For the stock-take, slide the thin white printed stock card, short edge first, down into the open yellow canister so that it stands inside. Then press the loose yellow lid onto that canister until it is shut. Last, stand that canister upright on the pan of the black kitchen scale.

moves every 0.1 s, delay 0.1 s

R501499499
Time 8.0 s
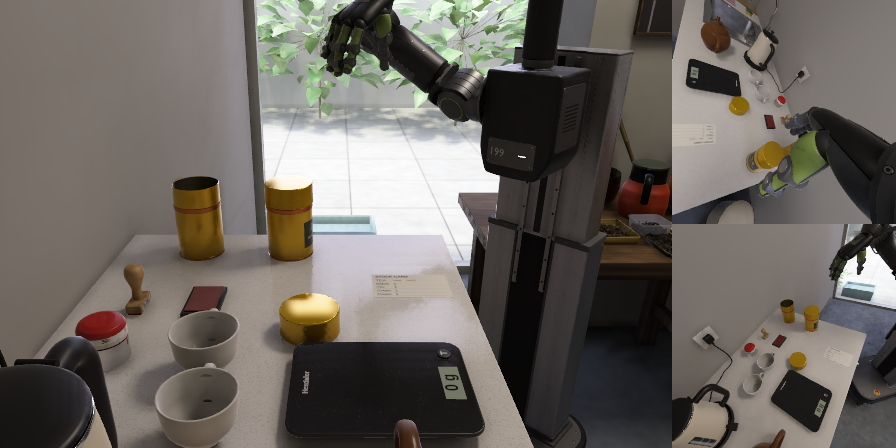C523 R512530493500600500428500430083t516498613i525600610m507602614r489602610l471598591e523520581

Rt506503501i500503499m500501500
Rt532522500i501508497m500508498r500503499
R501500500t550547488i502520488m499521491r498513494l497504498
Rt545567470i503526481m499527486r496521487l494508495
Rt512573458i503523481m498524484r494525481l490513489
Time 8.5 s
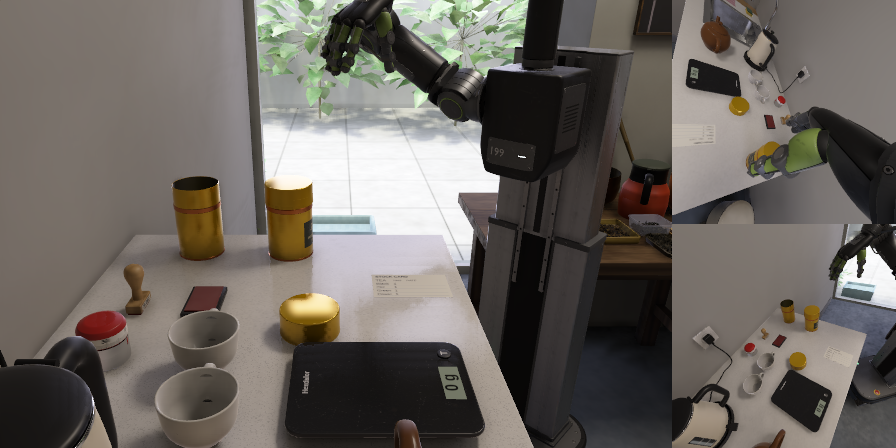C523 R512530493500600500428500430077t548517613i526608606m506611612r488606608l470598590e523520581

Rt489554467i502514487m499514489r495518485l491513487
Rm499508492l494507491
Rm500506494
Rt492505498i500503496r499504496l499501499
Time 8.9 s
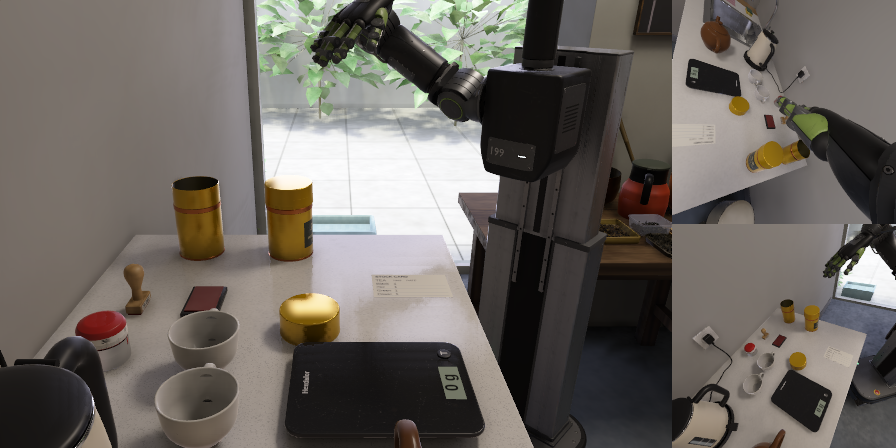C523 R512530493500600500428500430027t561589571i528629590m505635596r482628593l460612578e523520581

R503503499i500502498r500501498l499501499
R504508497501498501500t497502499m500501499
R506519494502496501500i500502498m500501499r500501499l500500499
R509530491503493502500i500502498r499504495l500501499
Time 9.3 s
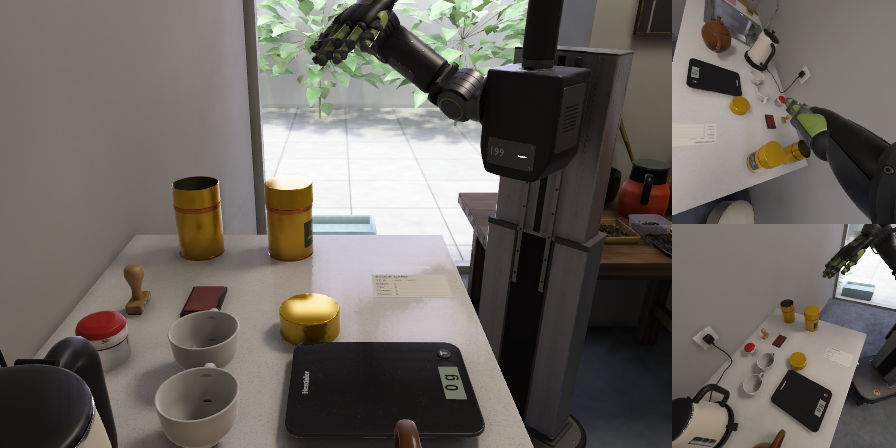C523 R512531493500600500429500430025t554594569i528631588m505640592r482628592l459612578e523520581

R512540489504492502500
R514545488504491503500l499502498
R514548487504490503500
R514549487504489503500i500499500l500501498e492511494
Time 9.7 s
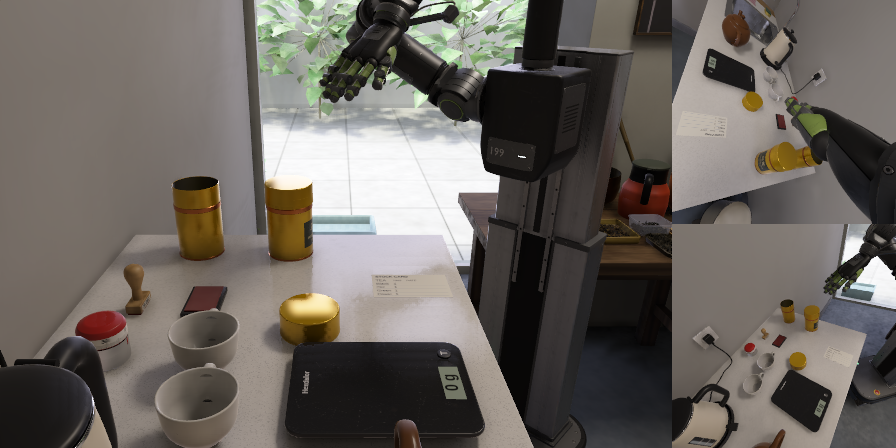C523 R516546489496600505437502422026t554594569i529633586m505640591r482630590l459613577e521523581

R515549487504489502500e492510491
R514549487504490502500i500499501e492508489
R514549487503490503500l500501499
R515549487503490503500
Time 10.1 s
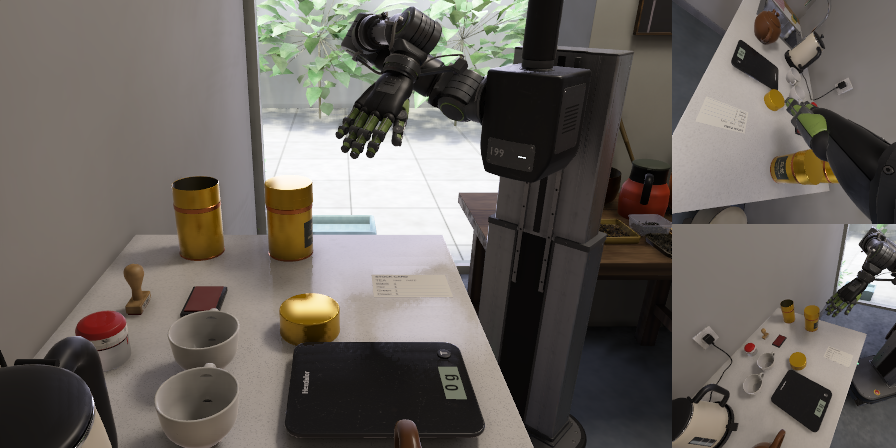C523 R521567483492599511449505414026t554594569i528632586m505640591r481630590l459612578e518526577

R515549488503490503500
R515549487504490503500l499501498
R514548488503490503500e494508475
R513546489503491502500e494511475
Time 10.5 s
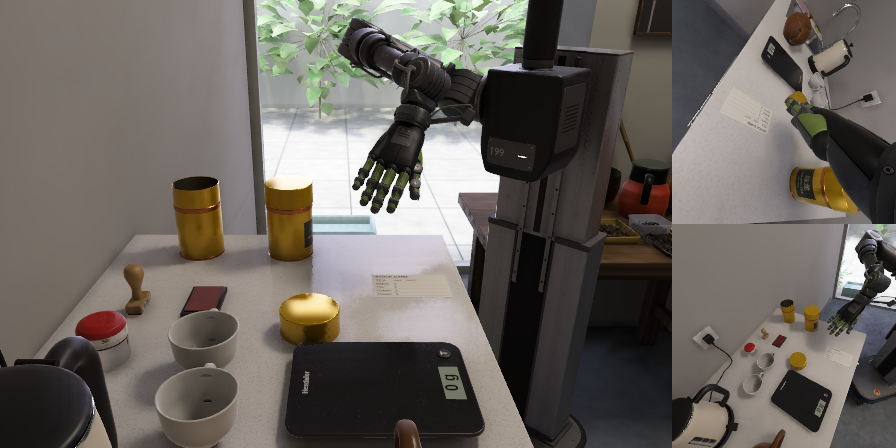C523 R527587478486598514462508408025t554594569i528632587m505640591r481630590l459613576e516527569

R509540492502493502500l500501499
R506533495501496501500l500501499
R503526498
R502519499l500501499
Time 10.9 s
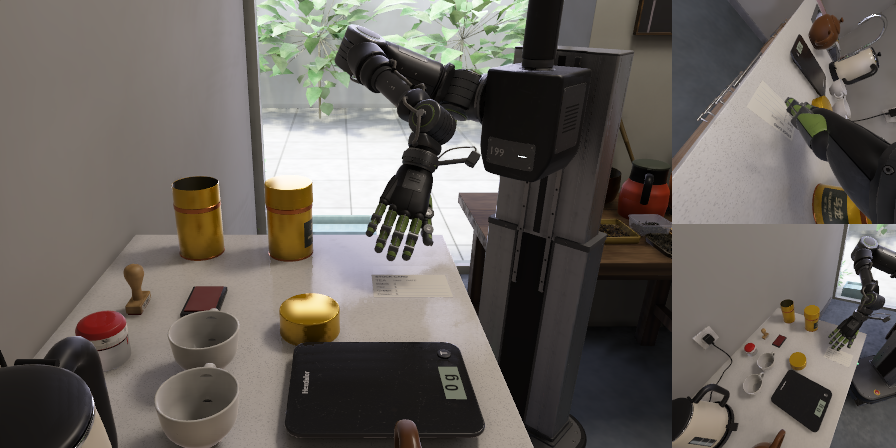C523 R530605475482597516471511405025t554594569i528631587m505640591r481630590l458613577e514531559

R501511500
R501504500
hold
hold
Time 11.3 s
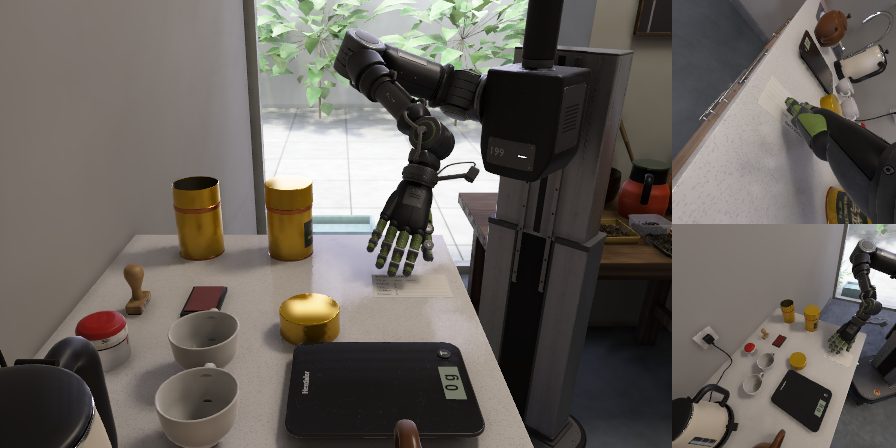C523 R531610475482597516472510405025t554594569i528631587m505640591r481630590l458614576e513533557

hold
hold
R501499499
R501498499
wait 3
R501500500
R501503500500499501500
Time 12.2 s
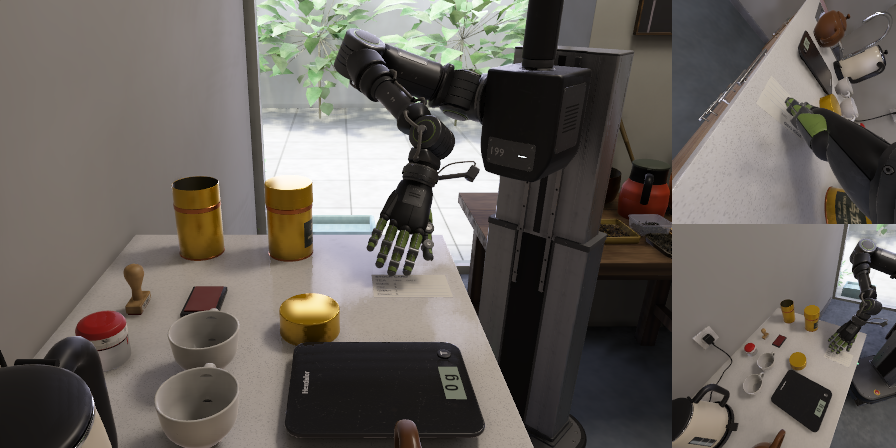C523 R531610475482597516472510405025t554594569i528631587m505640591r481630590l458614576e513533557

R501505500
R501506499
R501505499
R501505500
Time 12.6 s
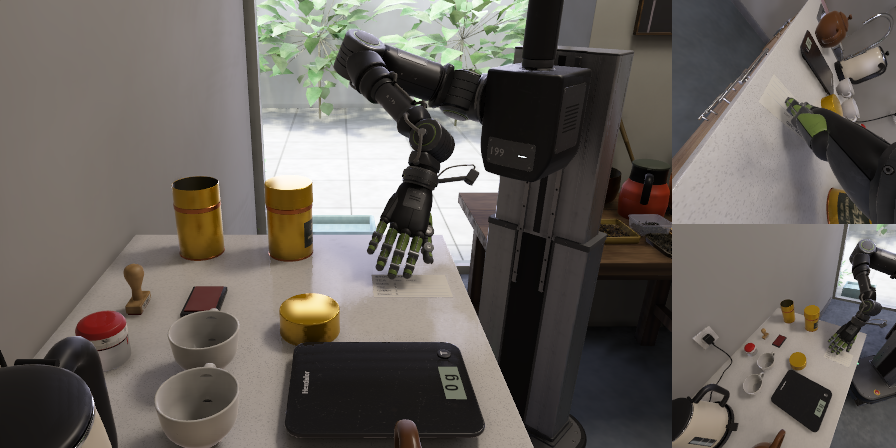C523 R530612475481597516472510404025t554594569i528631587m505640591r481630590l458614576e513533557

R501505500
R501506500
R501506500
R501506500
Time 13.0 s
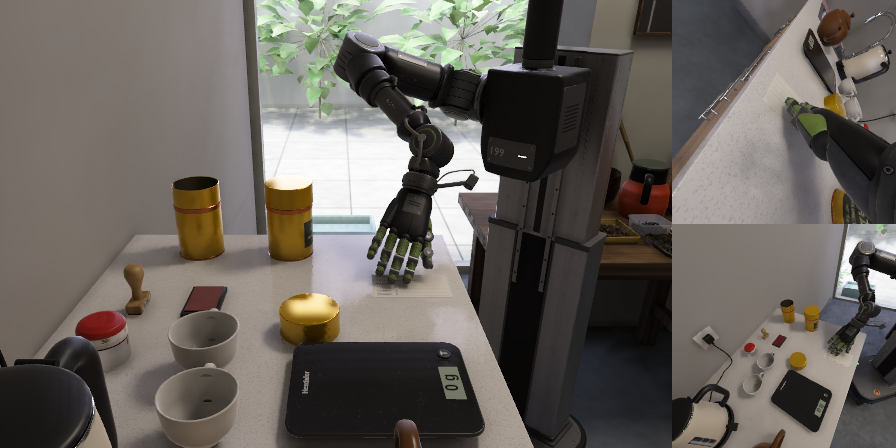C523 R530614475481597516472510404025t554594569i528631587m505640591r481630590l458614576e513534556

R501506500
R501498500
hold
hold
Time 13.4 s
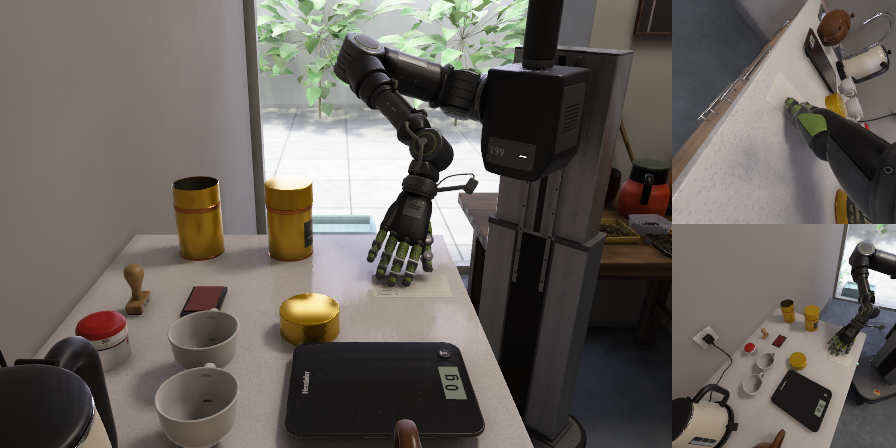C523 R531615475481597515472509404026t554594569i528632586m504641590r481630590l458614576e513534556

hold
hold
hold
R502502500
R503504500
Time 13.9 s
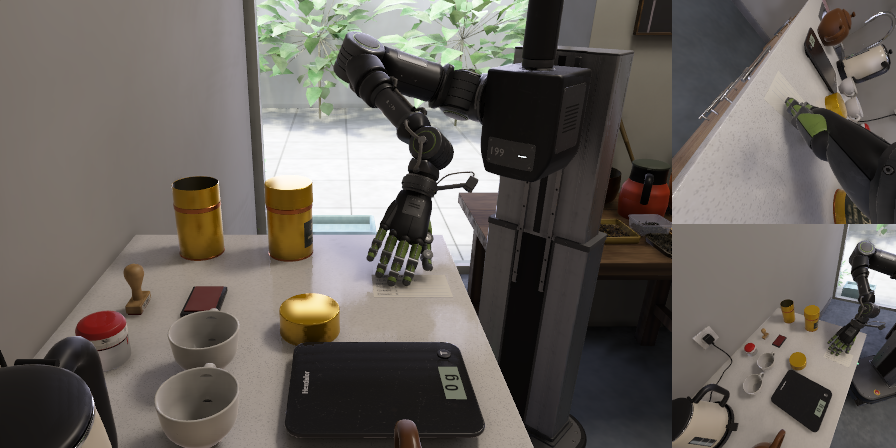C523 R530615475481597516472510404026t554594569i528632587m505641591r481630590l458614576e513534556

R509503500
R515502500
R522502500
R527501500i502499502
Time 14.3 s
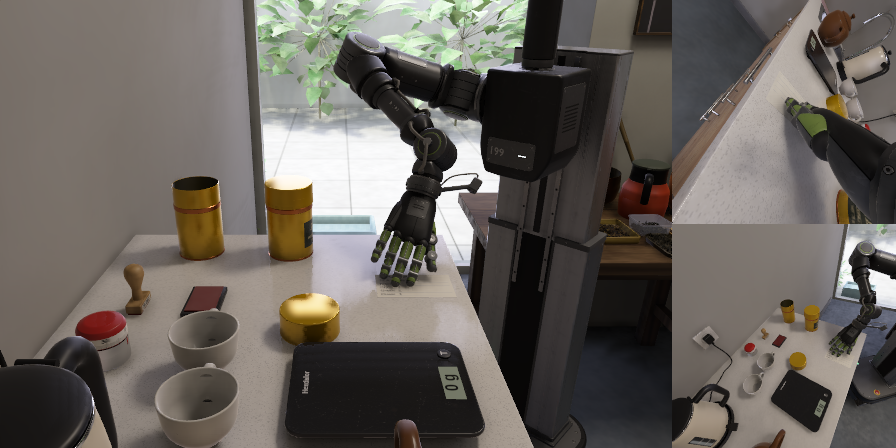C523 R533615474481597515472509404026t554594569i528632586m504641590r481630590l458614576e513534554

R530501500m501499502
R529501500
R525501501i501497503m502498502
R520501501i501496504m502499501
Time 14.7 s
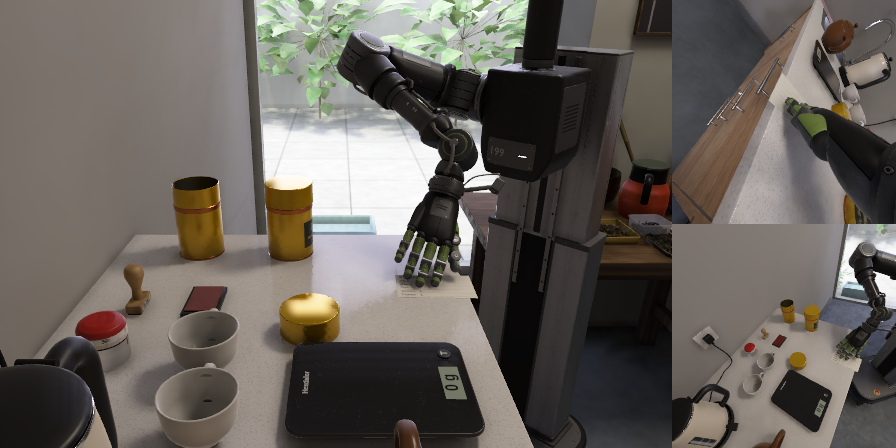C523 R544615474481597515472509404027t554594569i528633586m504642590r481630590l458614576e515533547

R512500501i502497502
R507497500i502499501m501499501
R503489500i502499501r501500500e500498503
R502482500m500499501
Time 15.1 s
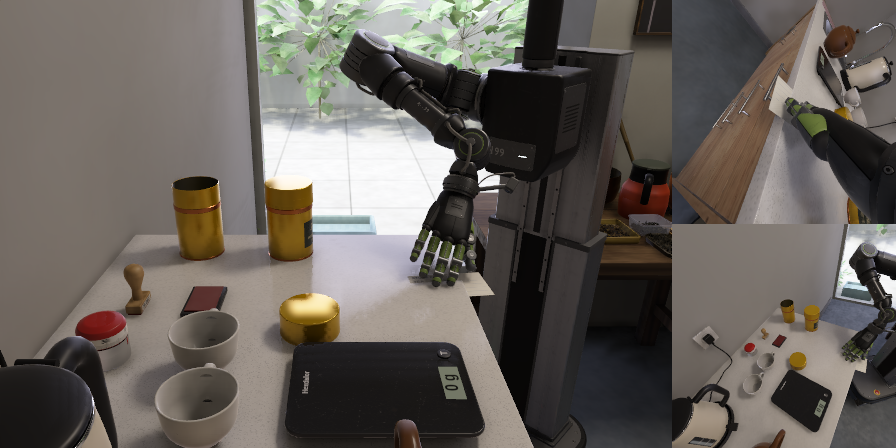C523 R549615474481597515472509404025t554594569i529631587m506641591r481630590l458614576e516532544

R501476500i499501499m499500500
R501475500r500500499
R501483500
hold
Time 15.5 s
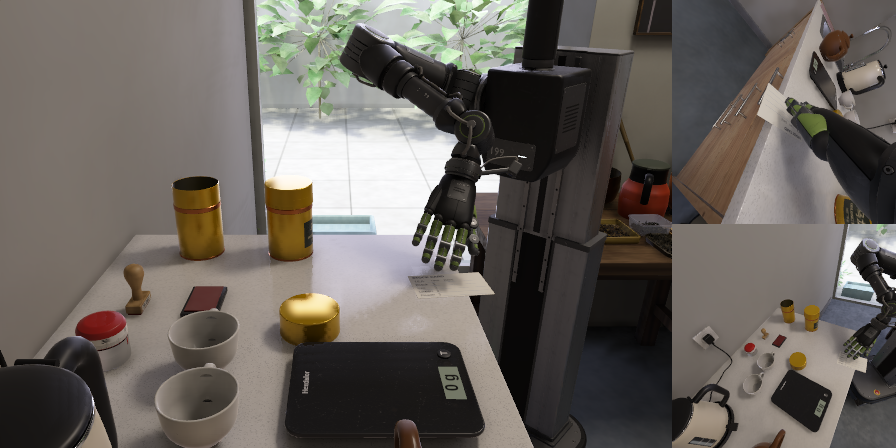C523 R549606474481597515472510404025t554594569i529631587m505640592r482629592l458614576e517529547

hold
Rr499505494
hold
hold
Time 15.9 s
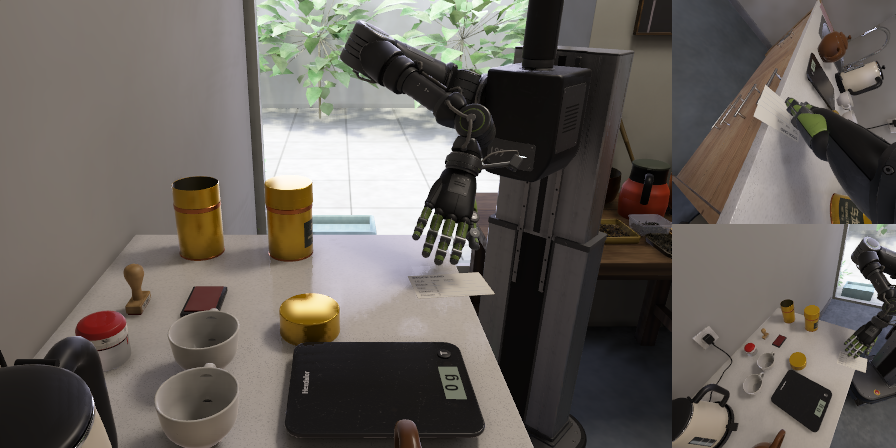C523 R549605474481597516472510404025t554594569i529631587m505640592r482629592l458614576e517528548

Rr500503497
Rt508495502i499496504m500499501r500503497
Rt517477515i499490511m501490509r500482512l501493507
Rt513453531i498478518m501480515r503441515l505465517
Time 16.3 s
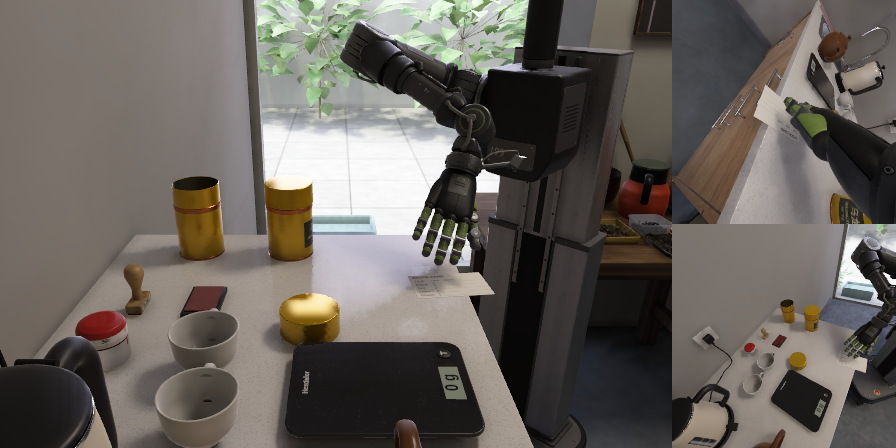C523 R549605474481597516472510404026t558592570i528629589m505639592r482631590l458614576e517528548

Rt487433540i498477516m501470518r505421488l513438502
Rt450426531m501476512r505440463l513442478
Rt453447516i499488506m501482508r503473461l504467468
Rt466470502i499494503l505490480
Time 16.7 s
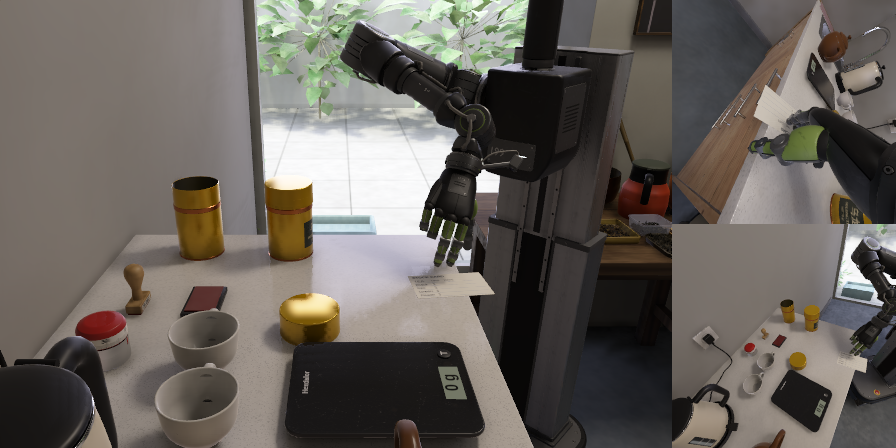C523 R549605474481597516472510404073t540518615i526606607m506609612r487549576l469547574e517528548

Rt486487498l504499491
Rt493496499i500498501l502499496
R502499500501498502500t497504500i500497501m500497500r500500498
R503498500503495504500t498501500r500500499
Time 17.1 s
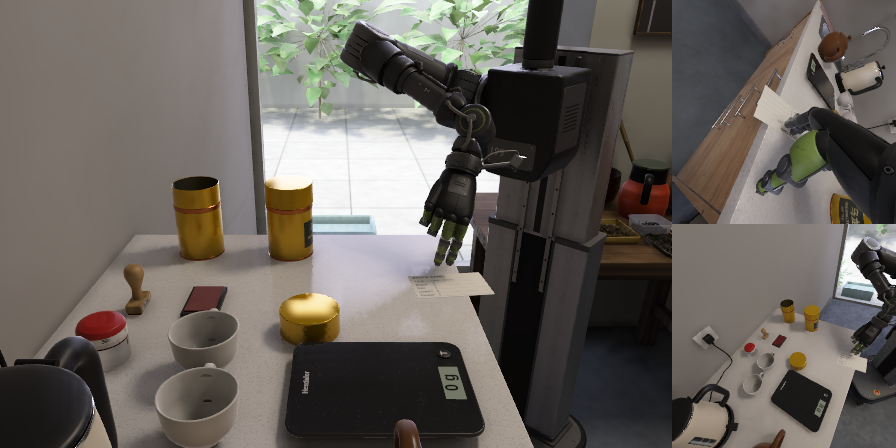C523 R549605474481597516472510404083t518499614i526601610m507602615r488546564l474544559e517528548

R506498500506489508500t499502500
R508497500509485512500t500512501i500495502m500494501r500500498l500500498
R509497501510482514500t500502500i500498501m500496500r499500500l500501500e511492483
R510497501511481515500t500503499i500496501m500494500r500500501e512492483
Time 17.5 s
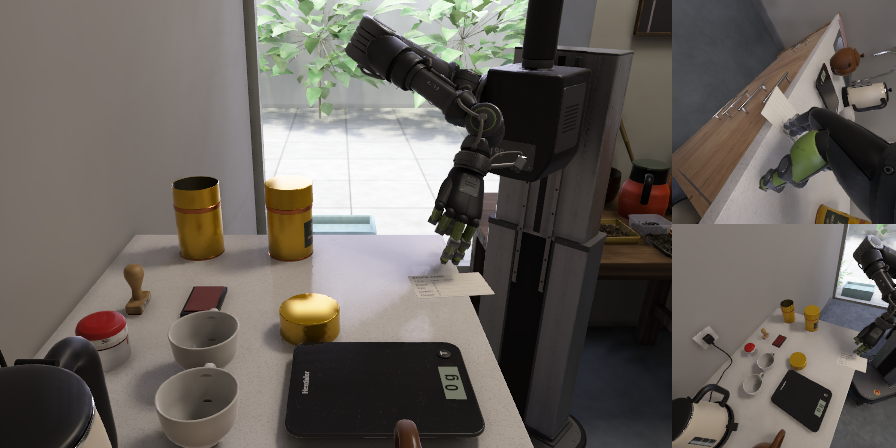C523 R551604475465592520487517402074t517507615i526596611m507597615r488546562l474543558e519526544

R510497502512480515500t500504498i500495501m500492499e514491483
R510496502512480516500t500507499i500493501m500495499e515490483
R510497502511480516500t500503500i500492502m500496500
R510498502511480515500t500504500m500495500
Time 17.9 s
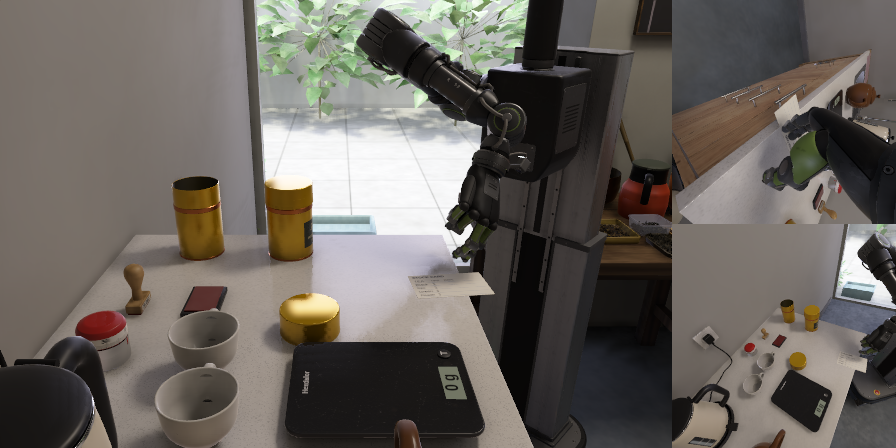C523 R554602475441578521509533406062t517511613i525589612m507590614r488546564l474544558e525522537

R509498502512480515500t500504500i500494501m500495500
R509498502512480515500t500506500i500491501m500493500
R510499501512480515500t500509500
R510499500512480514500t500506500i500497500m500495500e515498486
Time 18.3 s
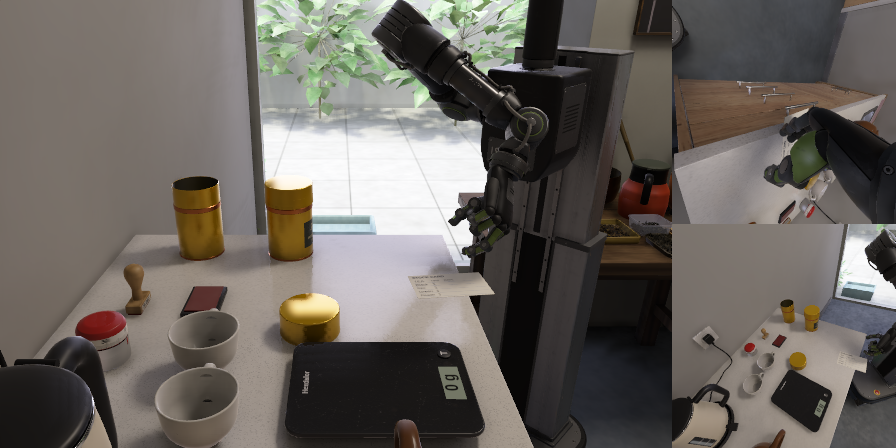C523 R557601476421560513526552418049t517516613i526581614m507583614r488546564l474544558e532519530

R510500500512480514500i500496500m500495500e514499487
R510501500512479514500t500503500i500495500m500495500e516499487
R510502499513479514500t499504500m500495500e517499487
R509502498512481513500t499504500m500495500e514501488
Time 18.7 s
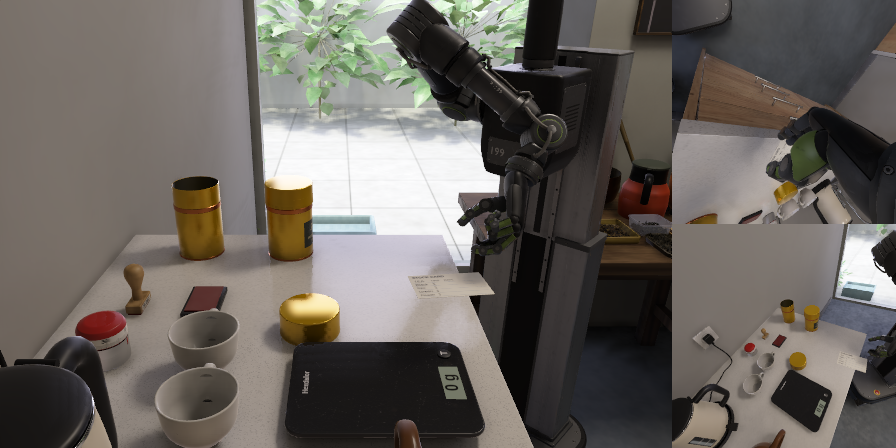C523 R561601475409541496535571439037t517522613i525573614m507577614r488546564l474544558e539518525

R506501498507488508500t500504500e499511491
Rt501506499i500497500r500500499l500500499e484522494
Rt501513496i500493499m500494498r500500498l500500498e478530495
R499500500500500500500t500501500i500501500m501500500r499500500l500499500e479532496
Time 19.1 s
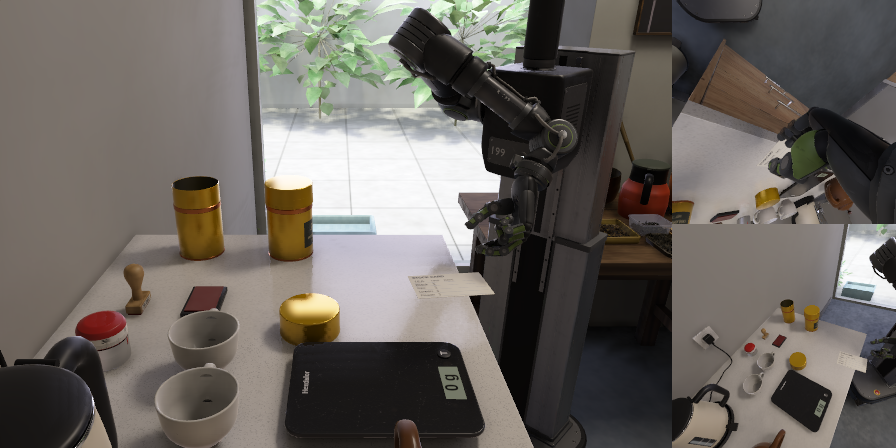C523 R563601474407534486536579450028t517528613i525571614m507573614r488546563l474544558e539522521

Rm500501500r500500501e481533497
Rm500503501l500500501e484536497
Rt500498501m500500501e487534498
R504501499504494504500t500502500m500499500
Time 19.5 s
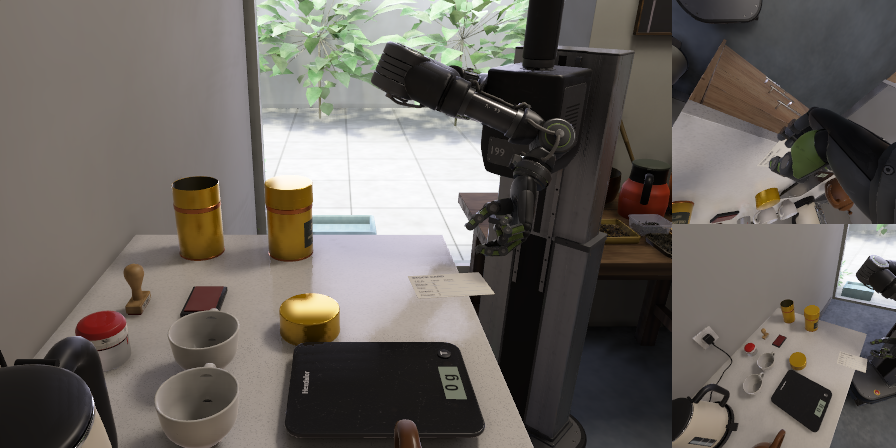C523 R563601474407534486536579451028t516528613i525573614m507573614r488546564l474544558e531536520

R507503497509486509500t500499500i500499500m500499500
R511504495512481513500t500499500
R512505494513480514500t500499500
R510507493513480514500e517499488
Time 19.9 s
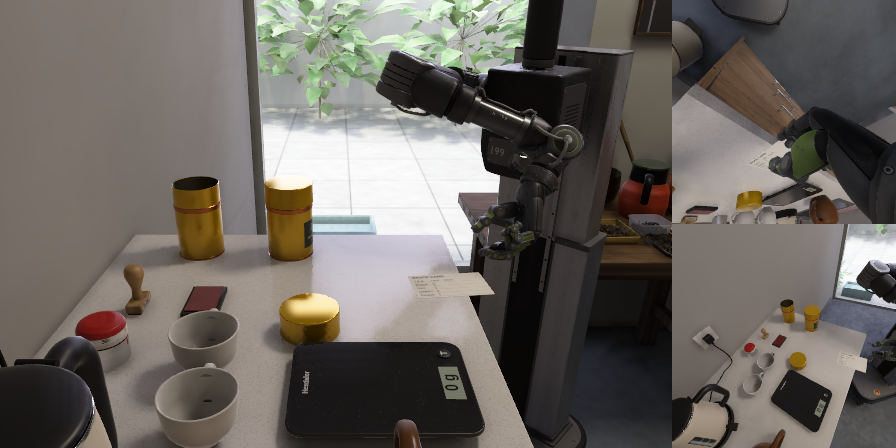C523 R566602472407524472533589468028t516528613i525572614m507572614r488546564l474544558e533539516

R509509492513479514500e516501489
R507512489512479515500
R506515485510480516500e518504488
R501520481507482516500e518510488
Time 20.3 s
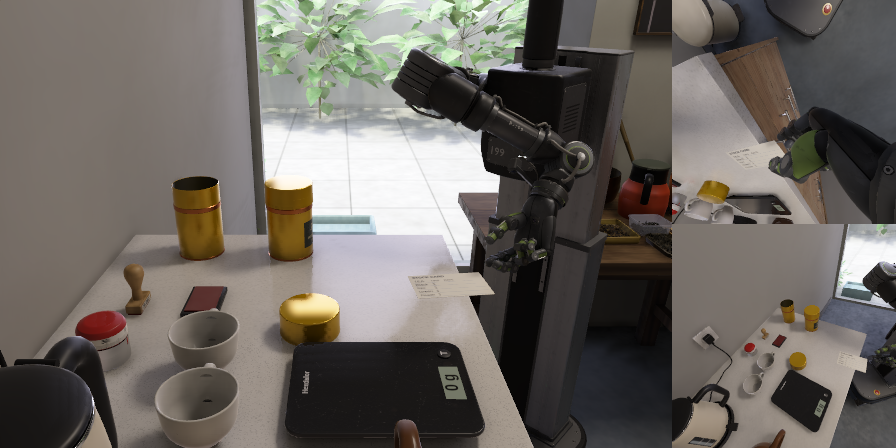C523 R569606468415513449519598493028t516528613i525572614m507572614r488546564l474544558e540538511

R495524478503485515500t500501500e515509490
R487518481501490511500e508505495
R482509488
R481502494
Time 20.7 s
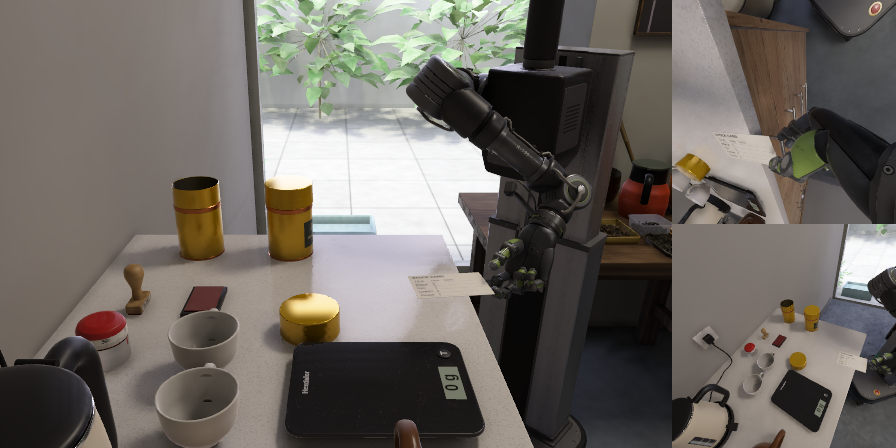C523 R566614459424500434500600500027t516528613i525572614m507572614r488546564l474544558e546541507

R483500497i500499500
R489500498
R496499499
hold
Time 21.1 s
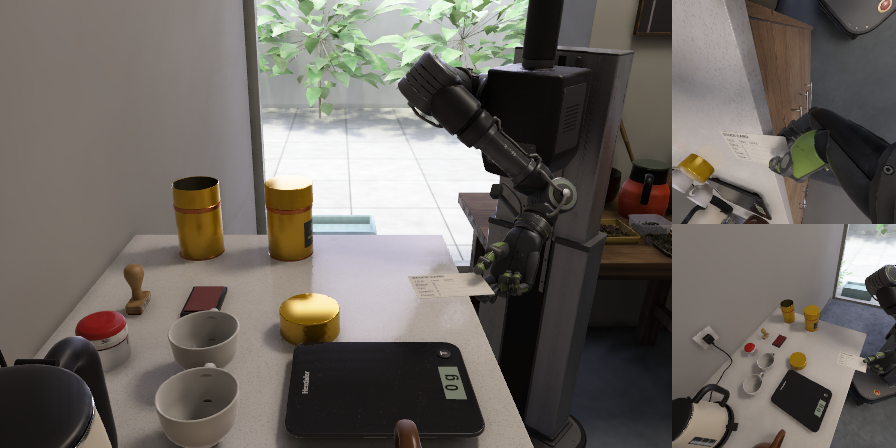C523 R560614458425501434500600500027t516529613i525571614m507572614r488546564l474544558e543540509

hold
hold
Rt500503500i500496500m500496500
Rt500504500i500495499m500495500
Rt500504500m500495500
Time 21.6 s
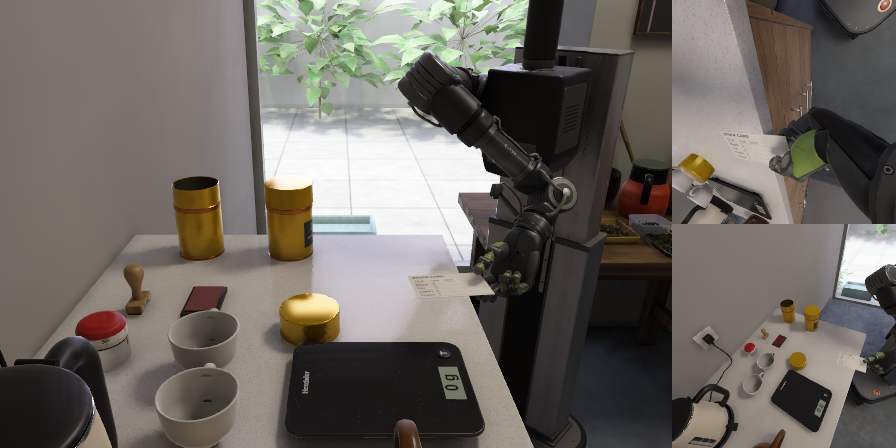C523 R560614458425501434501600500023t516530613i525569614m507570614r488546564l474544558e543540509

Rt500504500m500495500
Rt500504500i500501500m500495500
Rt500504500i500502501m500495500
Rt500504500m500495500
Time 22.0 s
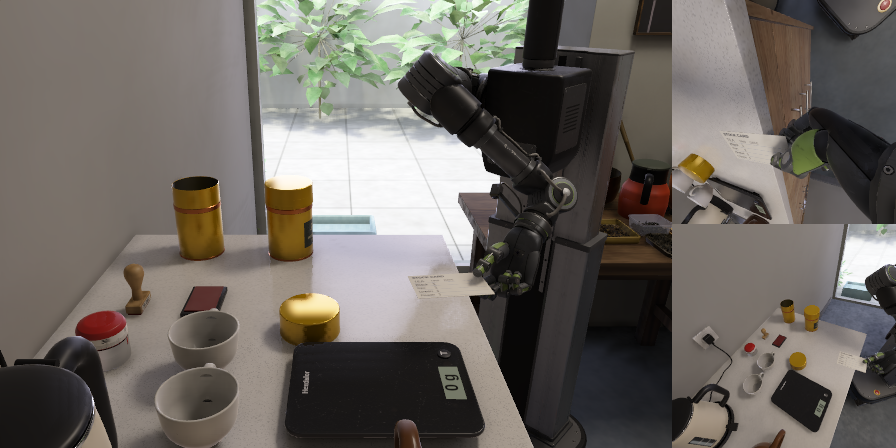C523 R560614458424501434501600500014t516535613i525567613m507564614r488546564l474544558e543540509

Rt500504500m500494500
Rt500505500i500497500m500494500
Rt500505500m500494500
Rt500505500i500496500
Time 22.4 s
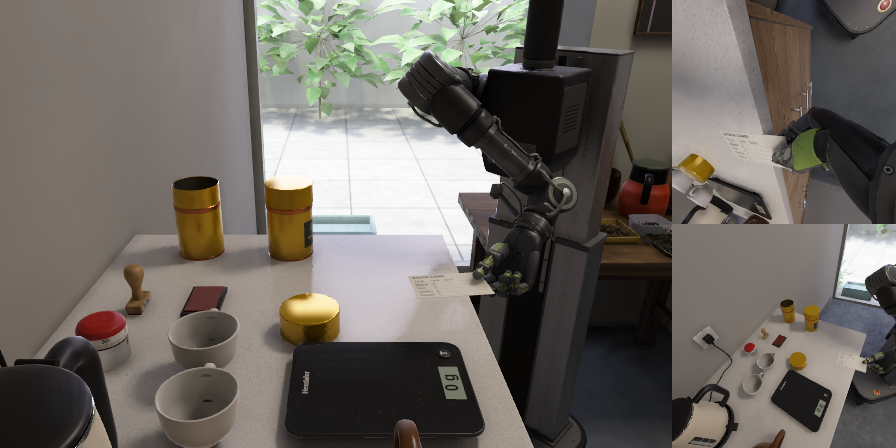C523 R560614458424501434501600500006t516540613i525567613m507557615r488546564l474544558e543540509

Rt500505499i500495499
Rt500500499
Rt500499500
hold
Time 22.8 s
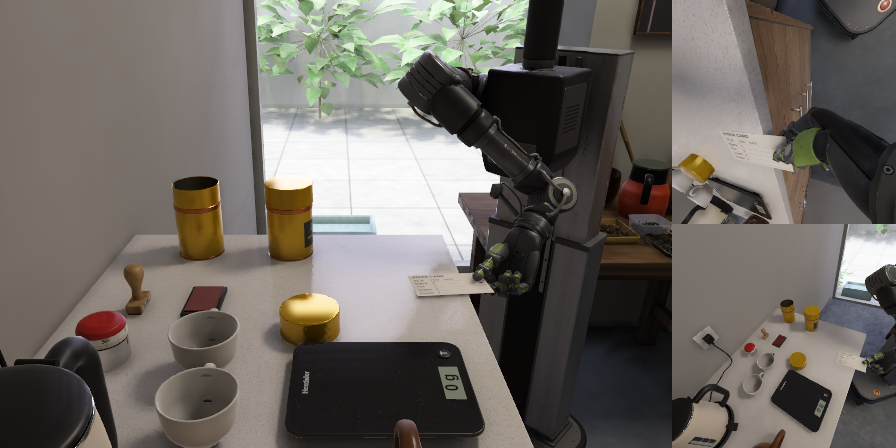C523 R560614458424501434501600500001t516541613i525561612m507555615r488546564l474544558e543540509

Ri500499500
hold
Ri500498499
Ri500496499
hold
Ri500499500
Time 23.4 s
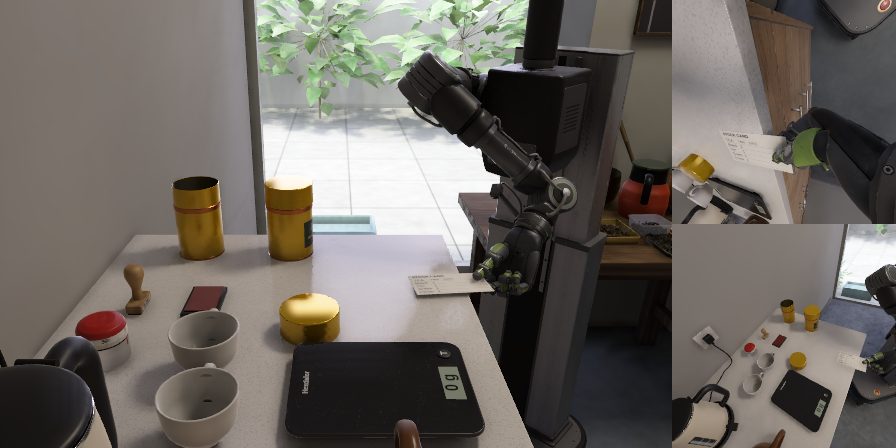C523 R560614458424501434501600500000t516540614i525558612m507555615r488546564l474544558e543540509

Ri500498499
Rt501506498i499500500m499496498r500500499
Rt501512496i500498500m499493497r500500498l500500498
Rt502516494i499496499m499492496r500500497l501500498
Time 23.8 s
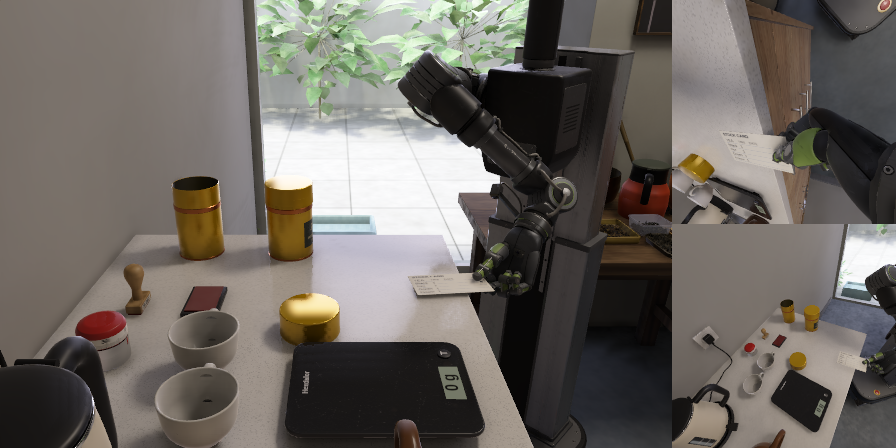C523 R560614458424501434501600500000t516541613i525557611m507554615r488546563l474544558e543540509

Rm499492496l501500498
R501498500m499491496r500500498l501500498
R502492500r500500498
R502484501499500500500r500500498l500500498
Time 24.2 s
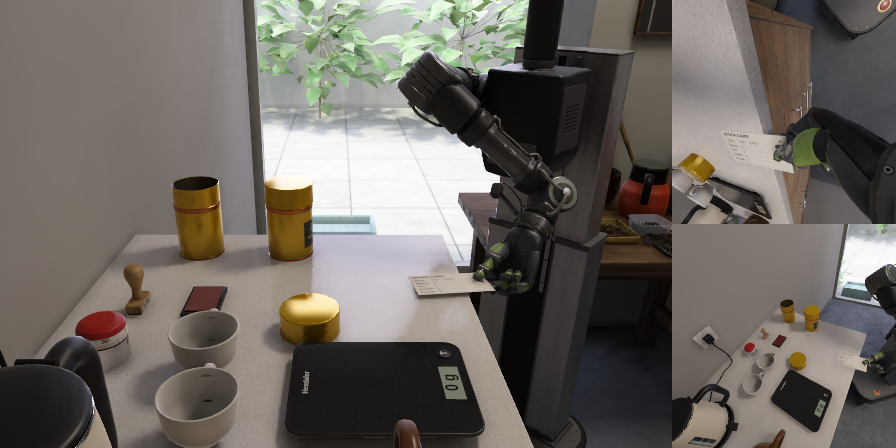C523 R560614458425501434501600500000t516542613i525556611m508553615r488546560l475544555e543540509

R496473504497502498500r500500498l500500498e488487511
R487464506494504496500e479483519
R474459508491507494500r500500498l500500498e472479528
R466458509489509492500e469478536
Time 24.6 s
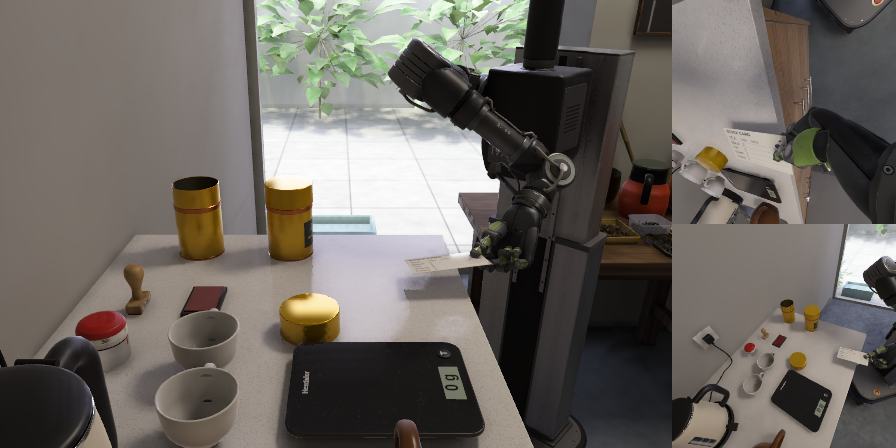C523 R557602459422500437504600494000t516542613i525556611m508553614r488546558l475544553e538534514

R463458509489510492500e469481541
R462458509489510492500r500501498e471484545
R462458510488510492500e474488547
R462459510488510491500e478492549
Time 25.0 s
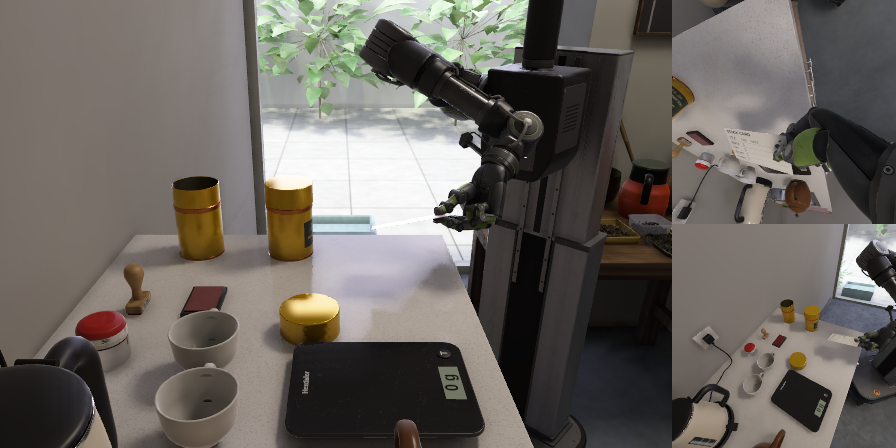C523 R541585464415501448515596477000t516542613i525556611m508553614r488547556l475544552e526526531

R462459510488510491500e482496548
R460460509487511491500e485500547
R459462509487511491500e488504545
R458464510487511490500e491507543
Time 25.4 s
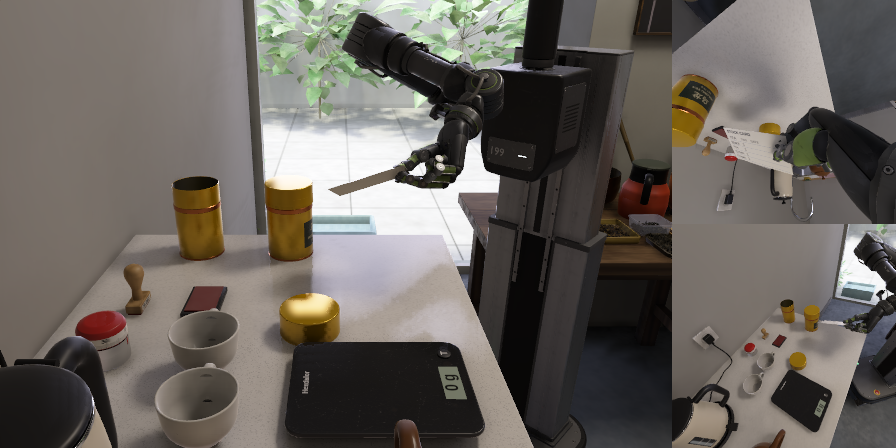C523 R525568469408504461522588458000t516542613i525556611m508553614r488547556l475544552e518524551

R457465510486511489500e493510539
R455467510486512489500
R453469510485512488500
R452471510485512487500
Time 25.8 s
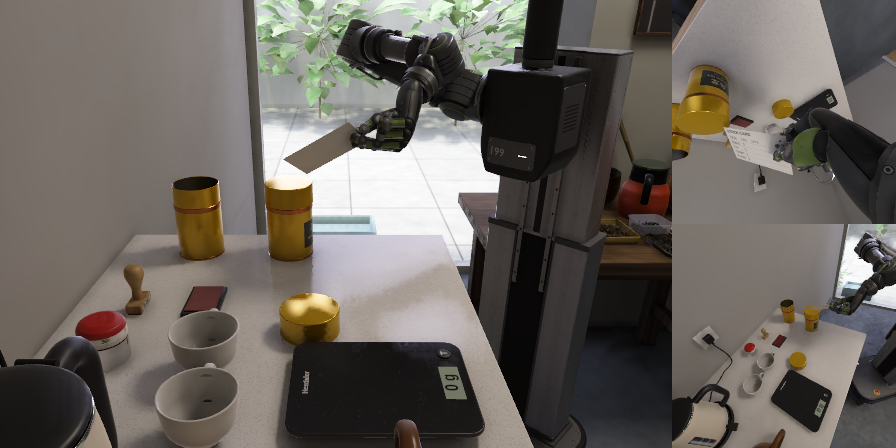C523 R506554474404513474527573438000t516542613i525556611m508553614r488547556l475544552e515528568

R451474510485513486500
R450476511484513485500
R449479510484514484500
R449483510484514483500e498509506
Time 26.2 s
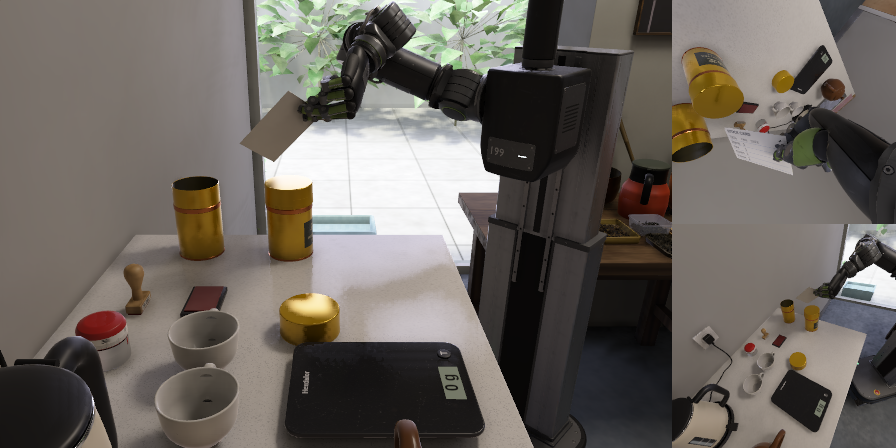C523 R485545479405529487527551418000t516542613i525556611m508553614r488547556l475544552e515532577

R450488509485514483500
R450492510485514483500
R451494509486515482500
R452496509486515482500
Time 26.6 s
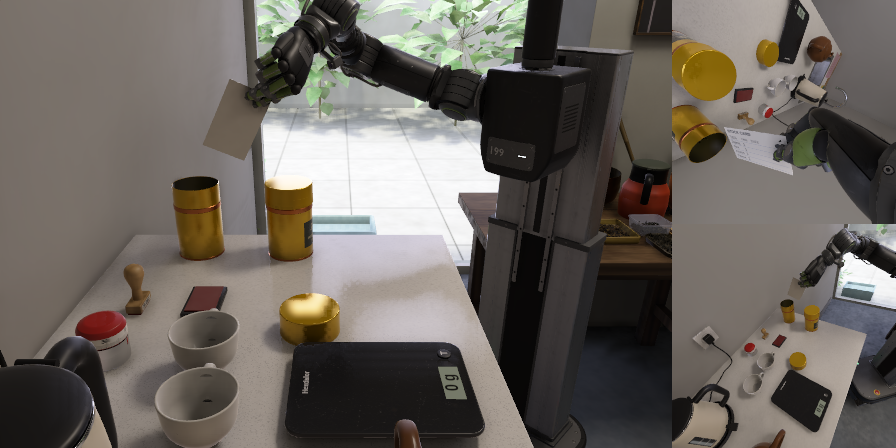C523 R464541483414551497518526405000t516542613i525556611m508553614r488547556l475544552e514534578

R453498508486514482500
R457501508487512483500
R467509506490510487500
R479516504493507492500
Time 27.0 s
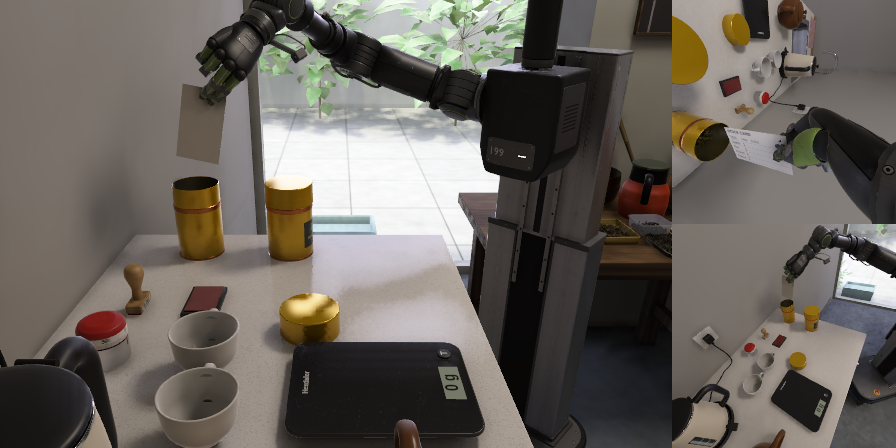C523 R445541487430571501503504400000t516542613i525556611m508553614r488547556l475544552e513534573

R492517502
R499513501e498509504
R502508500
hold
